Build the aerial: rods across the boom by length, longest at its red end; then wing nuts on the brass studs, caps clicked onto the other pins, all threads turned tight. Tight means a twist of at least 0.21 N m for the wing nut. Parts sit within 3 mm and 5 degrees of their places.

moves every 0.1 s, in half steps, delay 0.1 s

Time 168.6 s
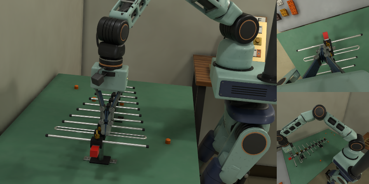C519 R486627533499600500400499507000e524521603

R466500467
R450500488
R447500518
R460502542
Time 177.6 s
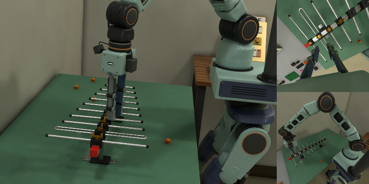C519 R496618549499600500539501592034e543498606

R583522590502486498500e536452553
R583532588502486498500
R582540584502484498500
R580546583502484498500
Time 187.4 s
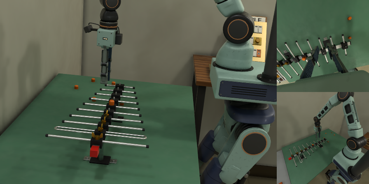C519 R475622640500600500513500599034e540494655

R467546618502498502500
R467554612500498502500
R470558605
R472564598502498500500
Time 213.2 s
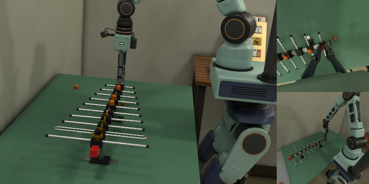C519 R491629658500600500509500600017e547491661

R500500500500500500510
hold
hold
hold
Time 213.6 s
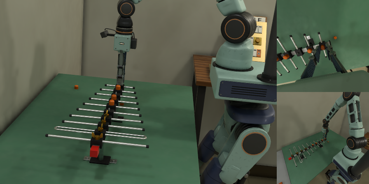C519 R491629658500600500509500600027e547491661

R500498500
R500486500
R498476500
R498480500
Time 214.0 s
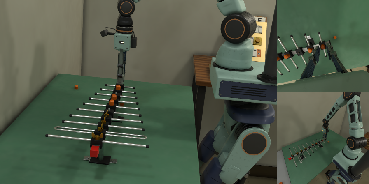C519 R490626658500600500509500600027e549490660

hold
hold
R500502498500500500473
hold
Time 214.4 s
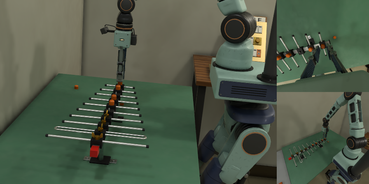C519 R490625658500600500509500600025e549489660

R500500500
hold
hold
hold
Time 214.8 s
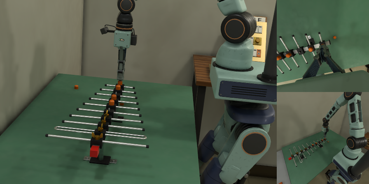C519 R490625658500600500509500600000e550489660

hold
R500506500
R500512500
R500510500
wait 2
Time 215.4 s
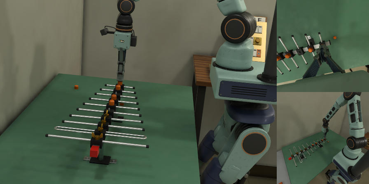C519 R490626658500600500509500600000e549490660

R500512500
R500520500
R500528500
R500532500
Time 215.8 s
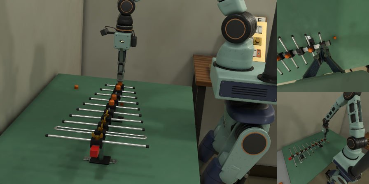C519 R490627658499600500509500600000e548490660

hold
R500534500
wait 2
R500512500
R500490502500500498528
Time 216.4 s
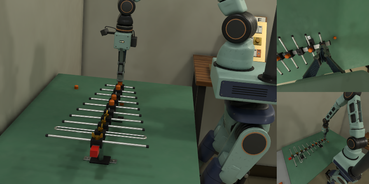C519 R490627658499600500509500600000e548490660

R502472508500490498500
R503460516500476500500e528484514
R505468532500454500500
R506482546500434500500
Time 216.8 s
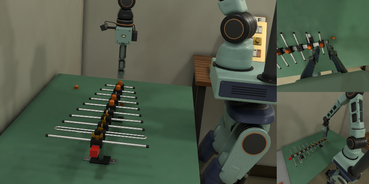C519 R491620661500600500490500599034e553488663

R508506554500422500500
R510530553502420500500
R508558547502428500500
R507580541500440500500
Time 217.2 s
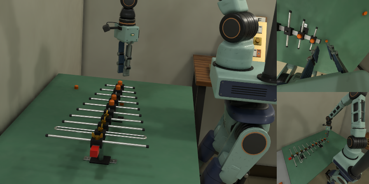C519 R493626673500600500437500578034e553491673

R504590530500458500500
R501584516502476500500
R501562504502488500500
R500538502
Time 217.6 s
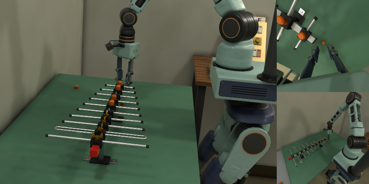C519 R493644677501600500422501562034e544501681

R500518502
hold
hold
hold
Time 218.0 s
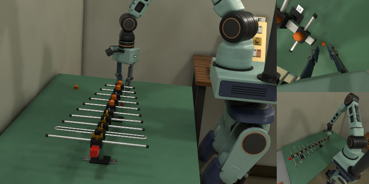C519 R493646677500600500421500562034e543503681

R498528502
R497556503
R497558503
R498542500
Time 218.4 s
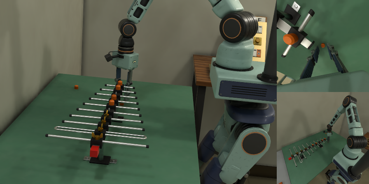C519 R493655677501600500422500562034e537508682

R500522500
hold
R500500500
hold
R500500500500500500466
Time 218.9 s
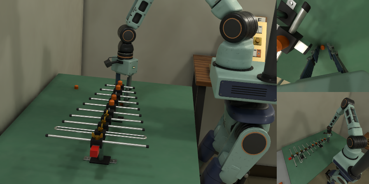C519 R493658677500600500422500562034e535510682

R500500500
hold
hold
hold
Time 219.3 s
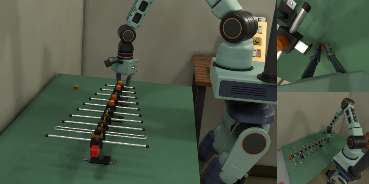C519 R493658677500600500422500562017e535510682

hold
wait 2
R500472500
R500442500e540464504
R502424500
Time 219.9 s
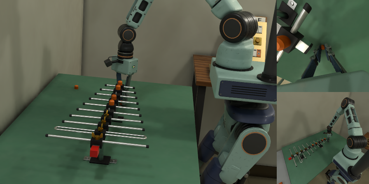C519 R492653677500600500422500562017e539506682

R502418500
R500412498
R501410494
R498416474
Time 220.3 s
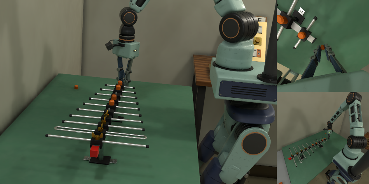C519 R493635677500600501422499562017e551496679

R495424448
R492442416
R491462393
R489478384
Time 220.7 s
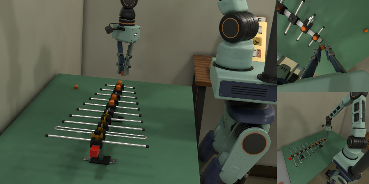C519 R492620663500600501422500562017e555489668

R488488380498500500500
R488498390
R491504404e474508473
R492506428
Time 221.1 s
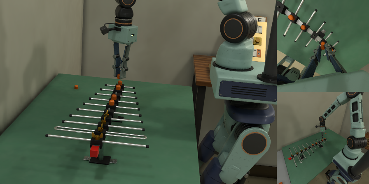C519 R489618638500600501422500562017e550488659

R494506456
R497504478
hold
hold
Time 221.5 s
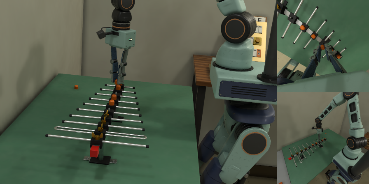C519 R488619630500600500422500562017e548489657

hold
R500522502
R500542502
R498544500
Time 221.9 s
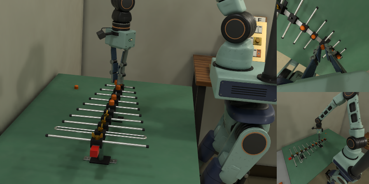C519 R489622630500600500422500562017e545491658

R498530500
R500518502
R500512500
R500506500
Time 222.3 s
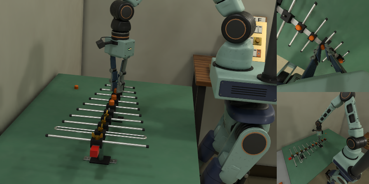C519 R488628630500600500422500562017e542493658

R500502500
hold
hold
R500500500500500500510
hold
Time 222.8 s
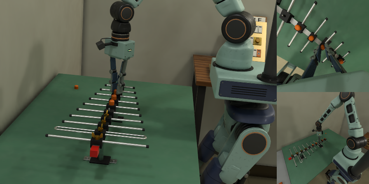C519 R488629630500600500422500562020e542493658

hold
hold
R500492500
R500480500
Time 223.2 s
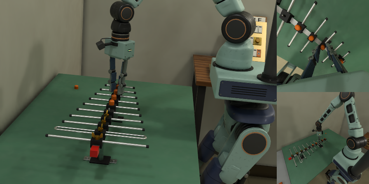C519 R488628630500600500422500562027e542493658

R500476500500500500473
hold
hold
hold
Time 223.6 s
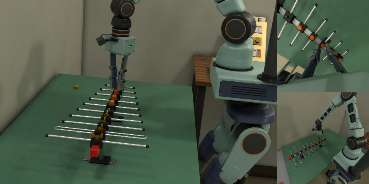C519 R488625630500600500422500562010e544492658

hold
hold
R500504500
R500510500
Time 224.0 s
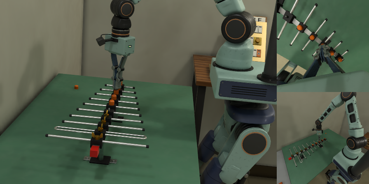C519 R488625630500600500422500562000e544492658

R500510500
hold
hold
R500512500
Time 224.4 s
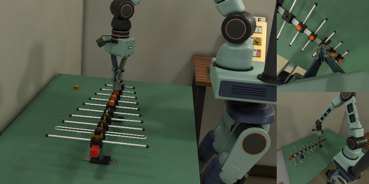C519 R488626630500600500422500562000e543492658

R500520500
R500528500
R500532500
R500532500
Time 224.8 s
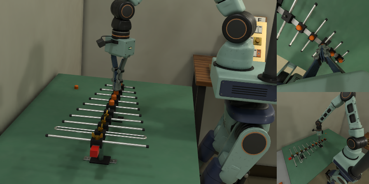C519 R488627630499600500422499562000e543493657

hold
hold
R500512500
R500490502500500498528
R493472514500502500500
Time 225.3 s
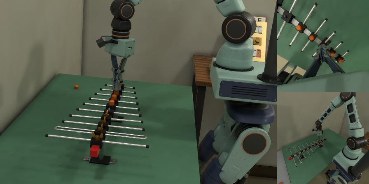C519 R488626630500600500422500562000e544492658

R483462532500508500500
R463476565500514500500
R447494594500520500500
R442512607500522500500
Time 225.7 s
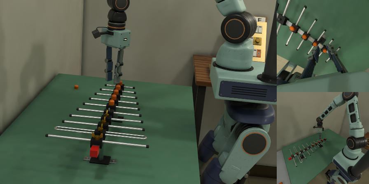C519 R481621643500600500428500570034e545493663

R440522609500522500500e469542554
R438528610500522500500
R438532610502522502500
R441534605502522502500
